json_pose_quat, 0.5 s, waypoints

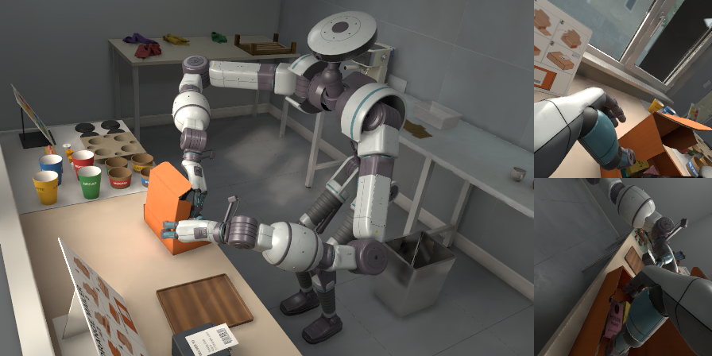R 701 -20 827, 40 0 -91, 4 100 2, 109, tips 22 -6 154, 30 122 156, 5 124 154. L 787 129 883, -3 -90 -43, -100 4 1, 59, tips 21 -19 153, 30 -98 154, 6 -98 154. Base. Camera 1297 1310 1784, -50 -72 -48, -85 52 11
{"right": {"position": [0.701, -0.020, 0.827], "rotation": [0.207, 0.019, 0.978, 0.005], "gripper": 0.109, "thumb": [0.022, -0.006, 0.154], "index": [0.030, 0.122, 0.156], "middle": [0.005, 0.124, 0.154]}, "left": {"position": [0.787, 0.129, 0.883], "rotation": [0.385, 0.589, -0.608, 0.368], "gripper": 0.059, "thumb": [0.021, -0.019, 0.153], "index": [0.030, -0.098, 0.154], "middle": [0.006, -0.098, 0.154]}, "base": [0.000, 0.000, 0.000]}

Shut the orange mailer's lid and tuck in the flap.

{"right": {"position": [0.685, -0.034, 0.866], "rotation": [0.116, 0.054, 0.983, 0.135], "gripper": 0.073, "thumb": [0.021, 0.014, 0.154], "index": [0.030, 0.105, 0.155], "middle": [0.005, 0.103, 0.154]}, "left": {"position": [0.771, 0.130, 0.925], "rotation": [0.358, 0.634, -0.608, 0.318], "gripper": 0.085, "thumb": [0.022, -0.006, 0.153], "index": [0.030, -0.111, 0.154], "middle": [0.006, -0.111, 0.154]}}
